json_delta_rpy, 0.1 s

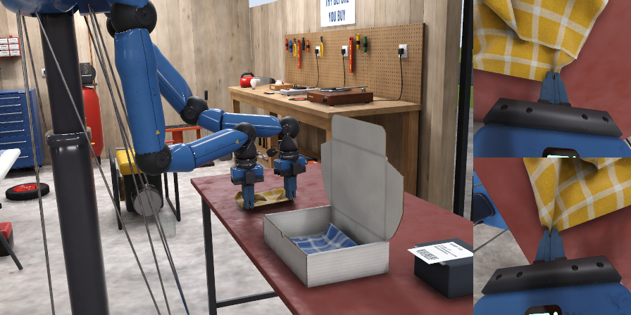R 396 -82 34, 2 -1 -100, 100 -5 2, 4. L 554 -40 33, 1 -1 -100, 98 21 0, 3. Base. Camera -19 -1519 527, 25 94 -22, 96 -27 -5

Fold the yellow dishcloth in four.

{"right": {"position": {"x": 0.3, "y": -2.0, "z": 17.6}, "rotation": {"roll": -1.3, "pitch": -0.7, "yaw": 4.2}, "grip": 0.00}, "left": {"position": {"x": -6.2, "y": 8.5, "z": 17.8}, "rotation": {"roll": -1.4, "pitch": -0.9, "yaw": 3.9}, "grip": 0.05}}
